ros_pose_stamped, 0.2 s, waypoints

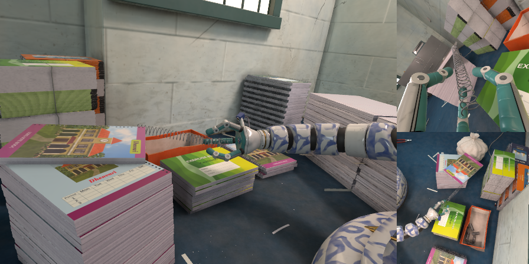R 661 7 209, 46 89 -5, 9 -10 -99, 43, tips 0 -30 147, 26 14 146, -25 15 147. Camera 140 490 480, 73 -61 -33, -61 -78 9
pose: {position: {x: 0.6613, y: 0.0070, z: 0.2088}, orientation: {x: -0.714, y: 0.127, z: -0.204, w: 0.657}}
gripper: {position: 0.0433}
thumb: {thumb_x: 0.0000, thumb_y: -0.0301, thumb_z: 0.1468}
index: {index_x: 0.0256, index_y: 0.0143, index_z: 0.1461}
middle: {middle_x: -0.0255, middle_y: 0.0149, middle_z: 0.1466}

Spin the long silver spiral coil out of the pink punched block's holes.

pose: {position: {x: 0.6605, y: 0.0072, z: 0.2087}, orientation: {x: -0.649, y: 0.319, z: -0.013, w: 0.691}}
gripper: {position: 0.0439}
thumb: {thumb_x: 0.0000, thumb_y: -0.0308, thumb_z: 0.1463}
index: {index_x: 0.0256, index_y: 0.0141, index_z: 0.1456}
middle: {middle_x: -0.0263, middle_y: 0.0146, middle_z: 0.1462}
